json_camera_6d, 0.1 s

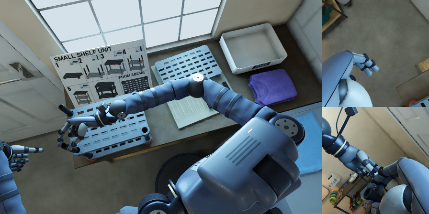R -332 134 758, -44 88 -19, -90 -42 15, 17, tips 16 31 125, 24 62 125, 7 63 125, -10 43 56, -22 42 51. L -476 175 799, 45 17 88, 84 -40 -36, 72, tips 15 -3 124, 24 -90 125, 6 -90 125, -10 -40 66, -21 -39 60. Base. Camera 1976, 0 -34 -94
{"right": {"position": [-0.332, 0.134, 0.758], "rotation": [-0.056, -0.237, -0.970, -0.896, -0.416, 0.153], "gripper": 0.017, "thumb": [0.016, 0.031, 0.125], "index": [0.024, 0.062, 0.125], "middle": [0.007, 0.063, 0.125], "ring": [-0.010, 0.043, 0.056], "little": [-0.022, 0.042, 0.051]}, "left": {"position": [-0.476, 0.175, 0.799], "rotation": [-0.293, -0.900, 0.322, 0.842, -0.402, -0.360], "gripper": 0.072, "thumb": [0.015, -0.003, 0.124], "index": [0.024, -0.090, 0.125], "middle": [0.006, -0.090, 0.125], "ring": [-0.010, -0.040, 0.066], "little": [-0.021, -0.039, 0.060]}, "base": [0.000, 0.000, 0.000]}

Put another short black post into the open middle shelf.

{"right": {"position": [-0.332, 0.134, 0.761], "rotation": [-0.060, -0.236, -0.970, -0.896, -0.415, 0.157], "gripper": 0.002, "thumb": [0.018, 0.046, 0.120], "index": [0.023, 0.053, 0.123], "middle": [0.006, 0.056, 0.122], "ring": [-0.010, 0.042, 0.056], "little": [-0.022, 0.042, 0.051]}, "left": {"position": [-0.476, 0.175, 0.799], "rotation": [-0.293, -0.900, 0.322, 0.842, -0.402, -0.359], "gripper": 0.072, "thumb": [0.015, -0.003, 0.124], "index": [0.023, -0.090, 0.125], "middle": [0.006, -0.091, 0.125], "ring": [-0.010, -0.040, 0.066], "little": [-0.021, -0.039, 0.060]}, "base": [0.000, 0.000, 0.000]}
